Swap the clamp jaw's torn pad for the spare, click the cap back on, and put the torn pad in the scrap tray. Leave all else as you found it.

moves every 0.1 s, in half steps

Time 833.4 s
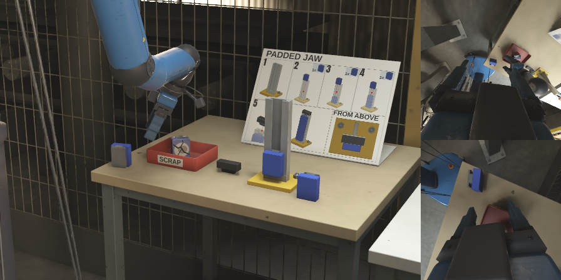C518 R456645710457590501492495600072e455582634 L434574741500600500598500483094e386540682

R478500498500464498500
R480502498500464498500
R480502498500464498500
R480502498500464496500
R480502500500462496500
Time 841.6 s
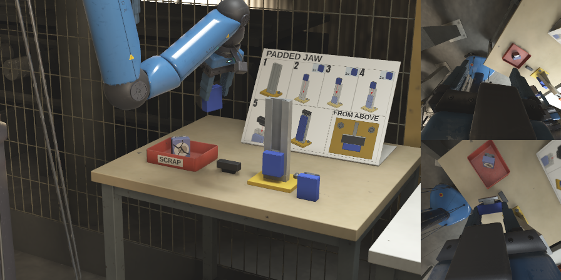C518 R500610676481592535580494560048e454588610 L434574741500600500598500483094e386540682

R541472486500538502500
R543472486500538500500
R541472486500538500500
R541474486500538502500
R543474486500536502500
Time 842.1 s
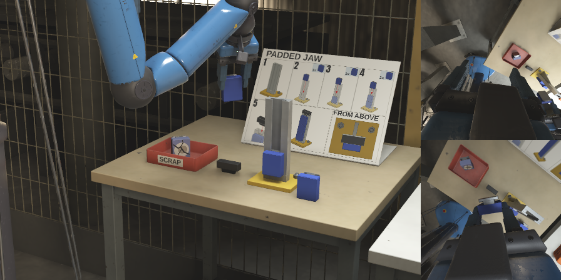C518 R512602672494592539596495527048e457587610 L434574741500600500598500483094e386540682

R543476486500538502500
R544478484500538502500
R546482484500538502500
R545484486500538502500
R546488484498538502500
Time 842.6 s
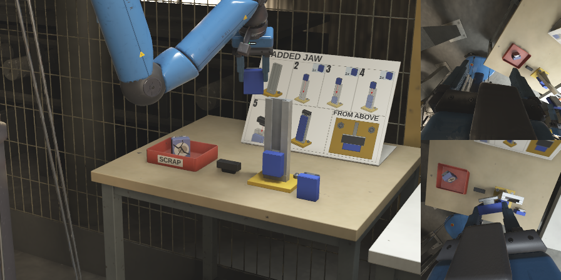C518 R525597668506592539599497490048e463586611 L434574741500600500598500483094e386540682

R546492484498538502500
R545494486500538502500
R543498486500536502500
R531510489500532502500
R517518491500526502500
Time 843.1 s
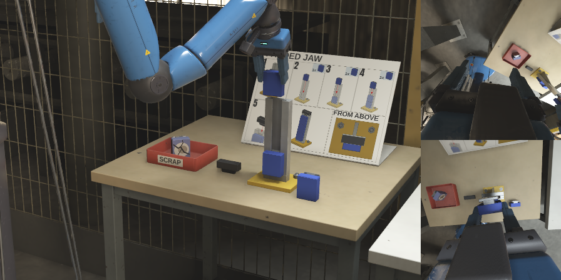C518 R537598664517593534589500455048e466585613 L434574741500600500598500483094e386540682

R506512497500516500500
hold
hold
hold
R500504500
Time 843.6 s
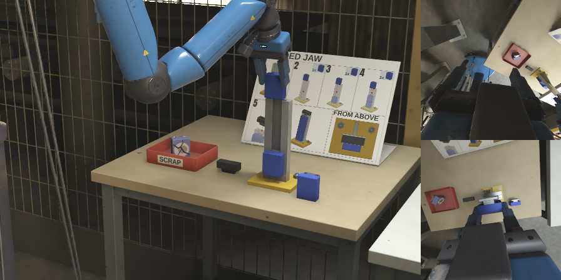C518 R537599664519593533587500450048e465585612 L434574741500600500598500483094e386540682

R500510498
R500514498
R498514500
R498508500
hold
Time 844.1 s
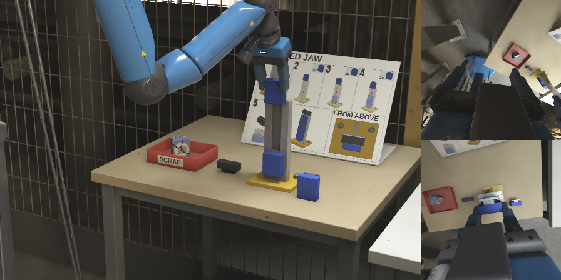C518 R537602664519593533587500451048e464586611 L434574741500600500598500483094e386540682

hold
R500522500
R500546500
R500564500
R500572500
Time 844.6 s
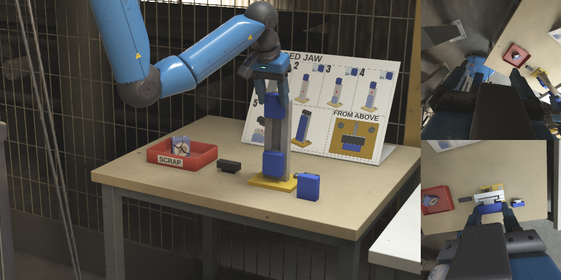C518 R537613664519593533587500450048e461587610 L434574741500600500598500483094e386540682

R500578500
R500576500
R500566500
R498554500
R500538500
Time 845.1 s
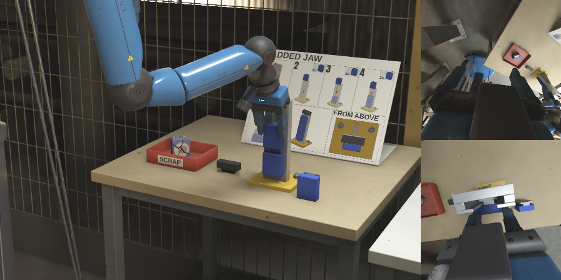C518 R537631664519593533587500451048e456588607 L434574741500600500598500483094e386540682

R500522500
R500510498
hold
hold
R500500500498500500524
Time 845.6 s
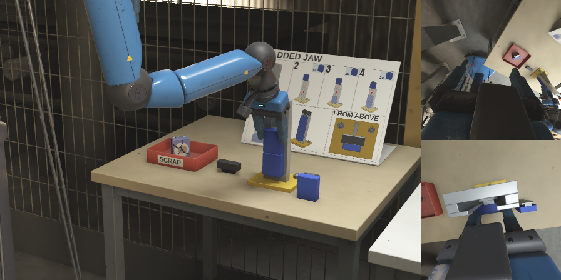C518 R537634664519592533587500451048e456588607 L434574741500600500598500483094e386540682

hold
hold
hold
hold
hold
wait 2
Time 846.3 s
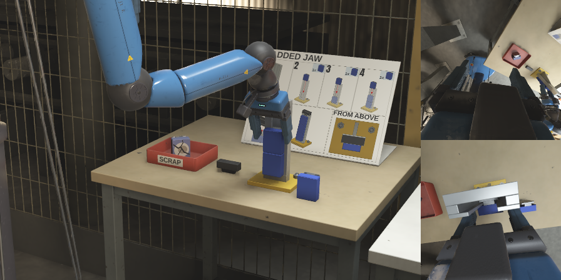C518 R537634664519593532587499451072e456588607 L434574741500600500598500483094e386540682

R488496479
R479494460502500500500
R490502451504500498500
R513512449506500497500
R539526447508500495500
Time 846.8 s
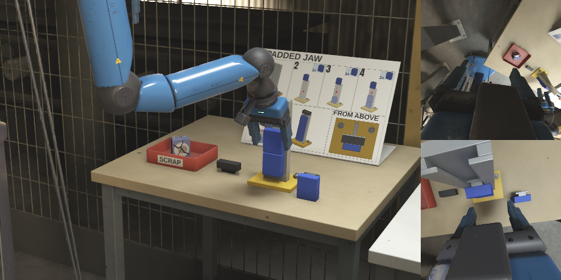C518 R536635654520591535587500451072e451589603 L434574741500600500598500483094e386540682

R559538447508500495500
R567540448508502495500
R565538450508502495500
R550530458507500495500
R533518471504500496500
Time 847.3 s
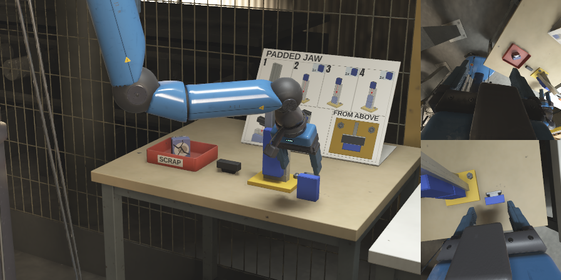C518 R553646639524587543587500451072e459588602 L434574741500600500598500483094e386540682

R516508483
hold
hold
hold
R501516506
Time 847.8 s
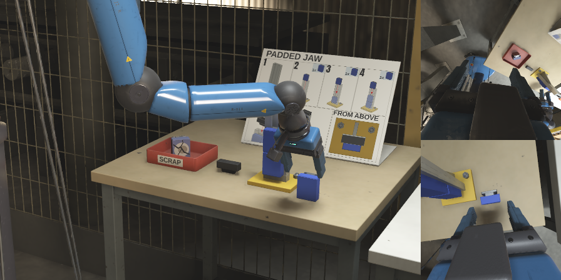C518 R555646638525587543587500450072e461587602 L434574741500600500598500483094e386540682

R505534510
R507536513
R507530513
R507526513
R507522513
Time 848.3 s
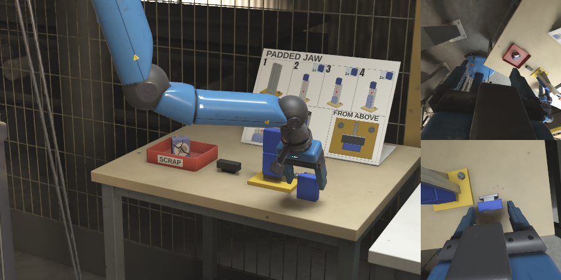C518 R557656642525587543587500450072e465586603 L434574741500600500598500483094e386540682

R503512508
hold
hold
R500498500500500500465
R500500500
hold
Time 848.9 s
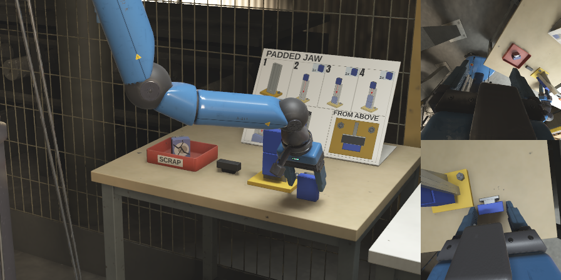C518 R557657643525587543587500450059e466586604 L434574741500600500598500483094e386540682

hold
hold
hold
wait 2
R500488500
R498472500
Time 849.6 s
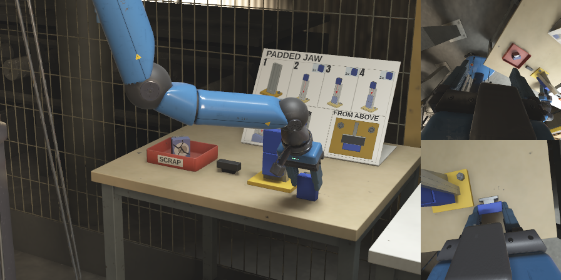C518 R557656643525587543587500450048e466586604 L434574741500600500598500483094e386540682

R490442499
R480418498
R464408499
R452408502
R451408510
